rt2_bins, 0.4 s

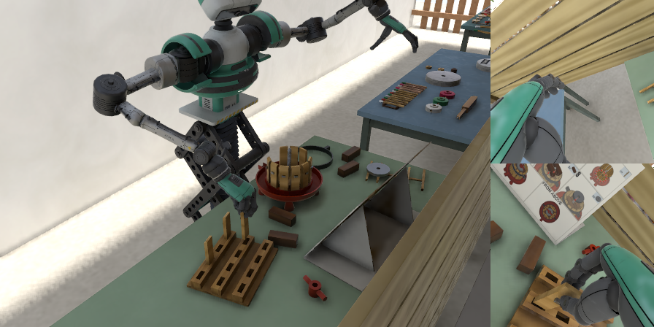R 409 -392 908, 2 1 -100, 97 26 3, 5, tips 15 35 124, 23 55 125, 7 55 125, -10 40 60, -21 40 54. L 485 457 1193, -1 0 -100, -94 -34 1, 96, tips 15 32 111, 21 -125 111, 4 -125 113, -12 -126 108, -30 -122 88. Base. Camera 1065 -1177 1695, -54 66 -52, 78 62 -3

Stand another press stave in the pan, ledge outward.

0 135 148 166 142 138 84 255 128 128 128 128 128 128 128 128 128 128 129 127 127 129 126 128 128 128 128 128 128 0 128 128 128 128 128 128 128 128 128 128 128 128 128 128 128 128 128 128
